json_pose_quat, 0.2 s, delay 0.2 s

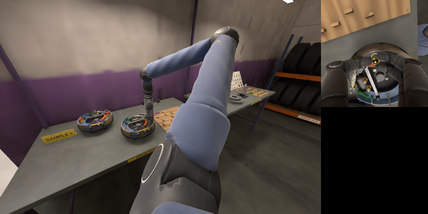R 336 -783 105, 0 0 -100, -41 91 0, 7, tips 0 -17 158, 15 13 160, -15 13 160. Base. Head -76 27. Camera 73 -98 577, 22 -86 -46, -97 -24 0
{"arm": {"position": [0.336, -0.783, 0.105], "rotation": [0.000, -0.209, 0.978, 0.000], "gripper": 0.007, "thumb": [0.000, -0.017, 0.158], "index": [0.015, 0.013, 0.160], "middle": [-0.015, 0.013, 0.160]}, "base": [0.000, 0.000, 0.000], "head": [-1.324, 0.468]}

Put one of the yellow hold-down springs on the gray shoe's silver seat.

{"arm": {"position": [0.337, -0.784, 0.099], "gripper": 0.000, "thumb": [0.000, -0.014, 0.157], "index": [0.015, 0.009, 0.158]}}
